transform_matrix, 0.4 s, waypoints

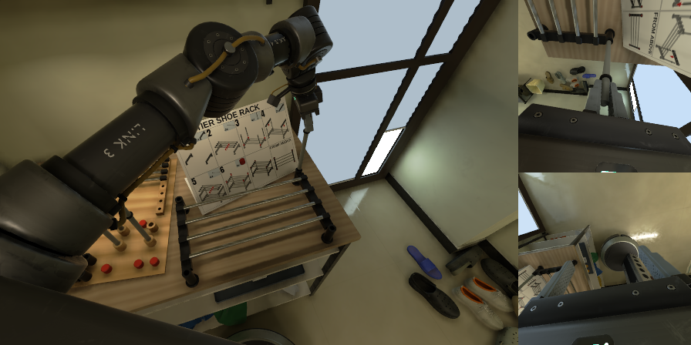R 383 -420 394, 0 0 -100, -84 -54 0, 110. L 702 -6 273, 9 -27 -96, 94 34 0, 13. Head 13 49. Camera 126 17 705, 64 14 -76, 22 -98 0
right matrix: 0.539 -0.843 0.001 0.383 -0.843 -0.539 0.001 -0.420 0.000 -0.001 -1.000 0.394; gripper: 0.110
left matrix: -0.329 0.940 0.094 0.702 0.901 0.342 -0.265 -0.006 -0.281 -0.003 -0.960 0.273; gripper: 0.013
head: 0.221 0.861

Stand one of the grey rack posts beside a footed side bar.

right matrix: 0.536 -0.844 0.001 0.383 -0.844 -0.536 0.000 -0.420 0.000 -0.001 -1.000 0.394
left matrix: -0.329 0.939 0.094 0.702 0.903 0.343 -0.260 -0.006 -0.276 0.000 -0.961 0.255; gripper: 0.000
